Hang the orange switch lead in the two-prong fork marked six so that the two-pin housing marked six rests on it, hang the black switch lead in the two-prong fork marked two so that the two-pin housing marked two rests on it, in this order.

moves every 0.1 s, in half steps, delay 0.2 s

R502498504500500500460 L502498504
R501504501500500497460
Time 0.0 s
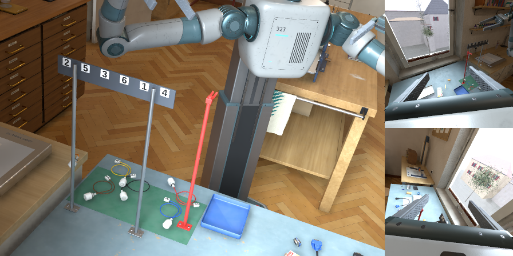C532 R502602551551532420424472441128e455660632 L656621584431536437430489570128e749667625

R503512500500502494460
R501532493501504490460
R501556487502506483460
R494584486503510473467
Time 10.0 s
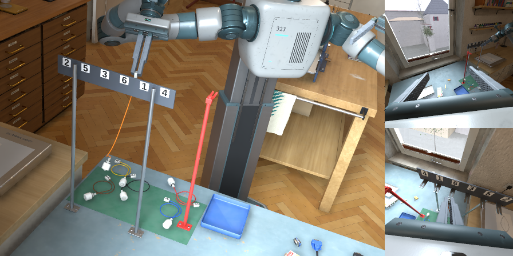C532 R482654556490571430401500514007e451661656 L656621585431536437430489570128e749667625

hold
hold
hold
hold
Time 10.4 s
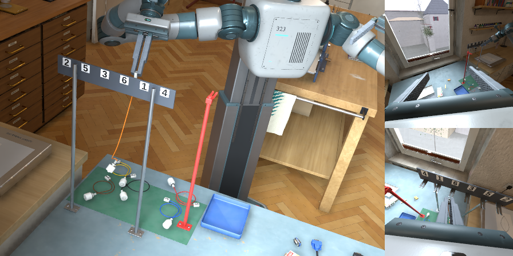C532 R482654556490571430401500514007e451661656 L656621585431536437430489570128e749667625

hold
hold
hold
hold
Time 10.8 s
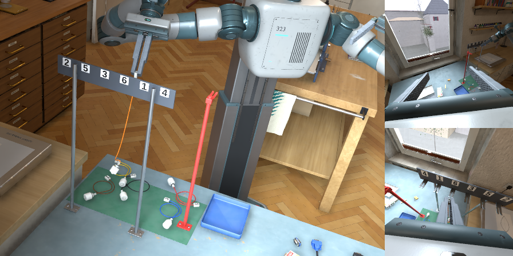C532 R482654556490571430401500514007e451661656 L656621585431536437430489570128e749667625

hold
hold
hold
hold
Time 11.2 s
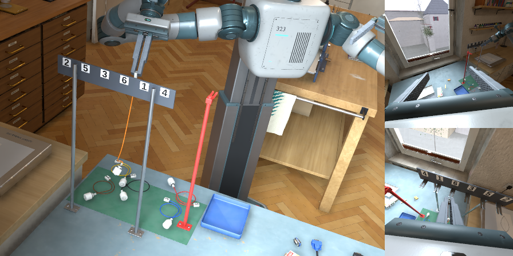C532 R482654556490571430401500514007e451661656 L656621585431536437430489570128e749667625

hold
hold
hold
hold
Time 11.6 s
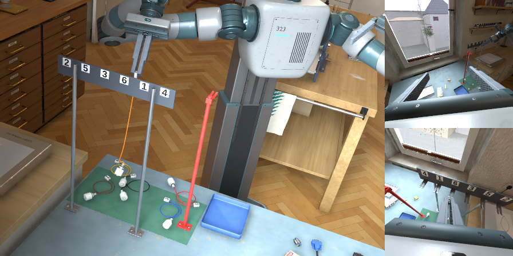C532 R482654556490571430401500514007e451661656 L656621585431536437430489570128e749667625

hold
hold
hold
hold
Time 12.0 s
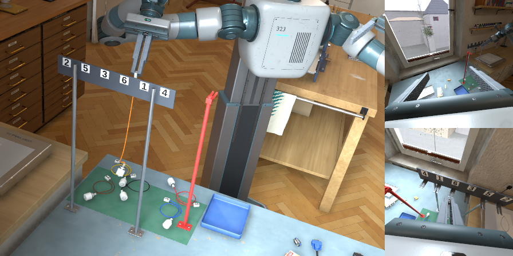C532 R482654556490571430401500514007e451661656 L656621585431536437430489570128e749667625

R501498499
R498500493
R495502482
R492502474
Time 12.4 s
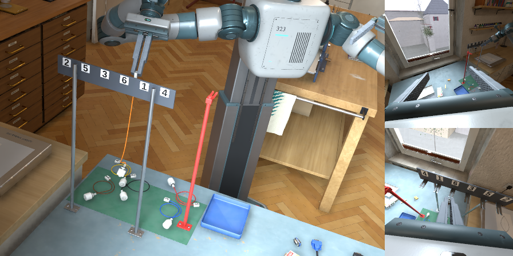C532 R482654556490571430401500514007e451661656 L656621585431536437430489570128e749667625

R490502469
R488500468
R490500469
R492500474
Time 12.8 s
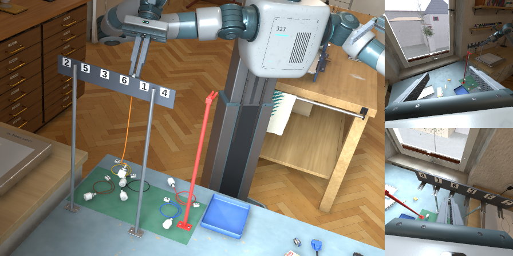C532 R480654552491571430401500514007e450660654 L656621585431536437430489570128e749667625

R493502481
R496504486
hold
R501502499499500501515
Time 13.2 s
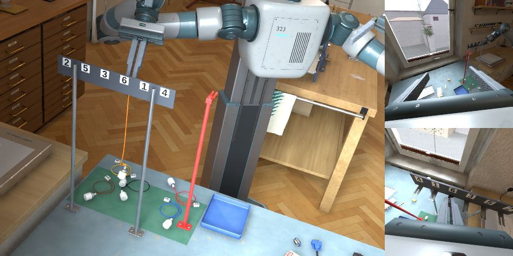C532 R478655547490571430401500514007e450658653 L656621585431536437430489570128e749667625

R501500501
hold
hold
hold
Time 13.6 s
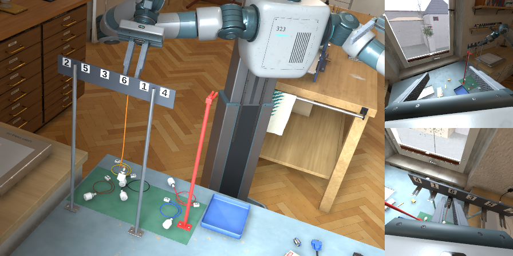C532 R478656546490571430401500514022e450658653 L656621585431536437430489570128e749667625

hold
hold
hold
hold
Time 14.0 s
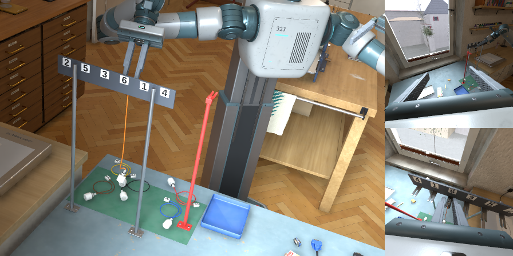C532 R478656546490570430401500514022e450659653 L656621585431536437430489570128e749667625

hold
hold
hold
hold
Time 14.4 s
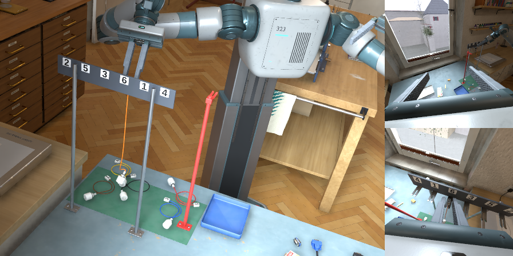C532 R478656546490571430401500514022e450659653 L656621585431536437430489570128e749667625

hold
hold
hold
hold
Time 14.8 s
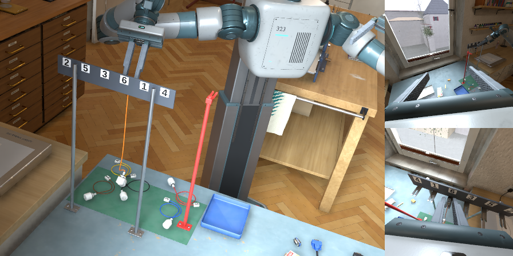C532 R478656546490571430401500514022e450659653 L656621585431536437430489570128e749667625

hold
hold
hold
hold
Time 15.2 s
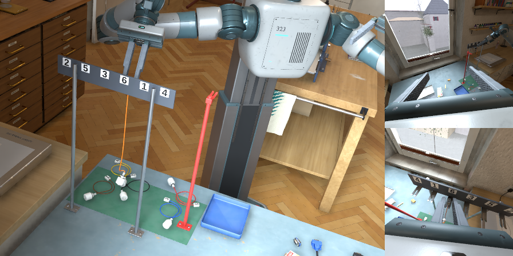C532 R478656546490571430401500514022e450659653 L656621585431536437430489570128e749667625

hold
hold
hold
hold
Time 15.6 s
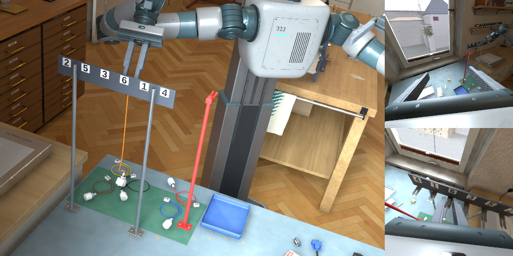C532 R478656546490571430401500514022e450659653 L656621585431536437430489570128e749667625

R502496504500500500504
R503492508
R504484514
R504474525500498500500
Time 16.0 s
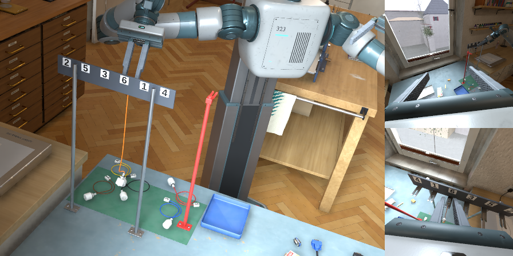C532 R478656546490571430401500514026e450659653 L656621585431536437430489570128e749667625

R505470537500496503500e500494503
R504484549503492508500
R503504559508486512500
R499540564512480519500
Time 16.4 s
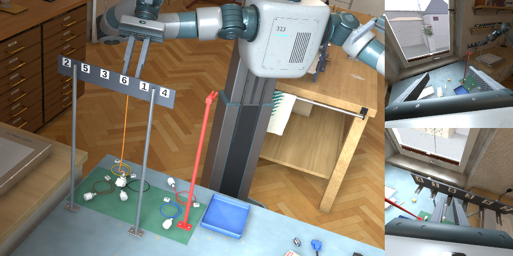C532 R478653549490571430401499513026e450659653 L656621584431536437430489570128e749667625

R498570565518474525500
R499594564520470529500e506542562
R500606562520468532500e508542569
R500612559519468530500e511540574
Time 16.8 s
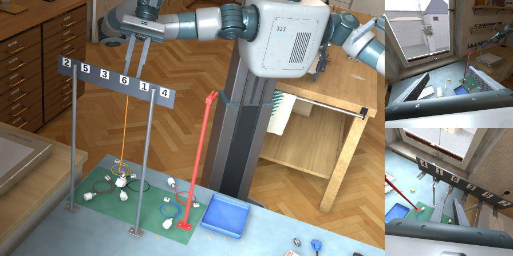C532 R478659559490574434401488501026e451663658 L656621585431536437430489570128e749667625

R503614556519468530500e512534573
R504614555519468530500e519542560
R507616552521466530500e521552551
R508616548521466530500
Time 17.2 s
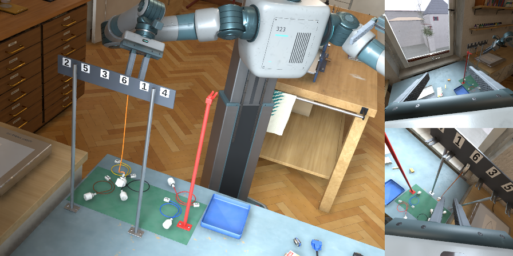C532 R478677568488579440406472482026e452670670 L656621585431536437430489570128e749667624

R510616546521466530500e522546544
R510614546520466529500e525548544
R511612545520466529500e525542541
R511608542520466529500e526546534
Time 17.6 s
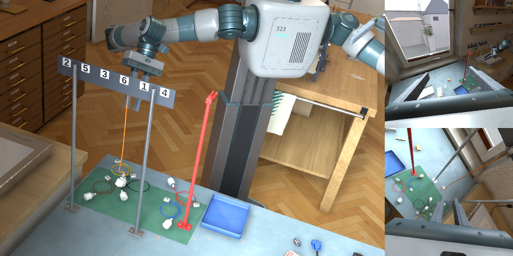C532 R479696575485583447417460461026e456677678 L656621584431536437430489570128e749667624

R512608540520466529500e524536530
R513606539520466529500e518524527
R513604539523466529500e515522522
R513600539523466529500e517524518
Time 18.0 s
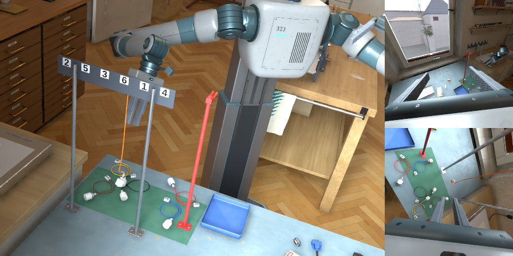C532 R481714581481586453433454442026e460685685 L656621585431536437430489570128e749667624

R513596536523466529500e510516509
R515592535523466526500
R515590535523466526500
R513586533524466524500
